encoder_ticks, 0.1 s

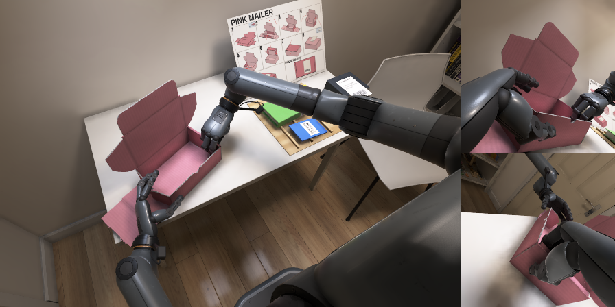R joints 55 17 -43 54 98 -77 -92, 596 32 827, 4 26 -96, -46 86 22, 4, tips 17 37 124, 25 58 124, 6 57 124, -14 44 57. L joints -21 12 9 110 107 -39 -27, 496 217 858, 44 -86 -24, -86 -34 -38, 83, tips 21 -11 124, 29 -108 123, 6 -112 122, -18 -111 118. Torso joints 659. Base. Camera 117 225 1501, 52 -28 -81, -48 -88 0
2679,2245,1557,2663,3166,1171,1002,4,17,37,124,25,58,124,6,57,124,-14,44,57,1811,2189,2153,3299,3268,1600,1745,83,21,-11,124,29,-108,123,6,-112,122,-18,-111,118,659,0,0,2048

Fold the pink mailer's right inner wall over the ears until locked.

2673,2240,1578,2647,3189,1161,980,0,21,69,108,24,45,118,6,44,117,-13,43,56,1811,2189,2153,3298,3268,1600,1745,83,21,-11,124,29,-109,123,6,-112,122,-19,-111,118,659,0,0,2048
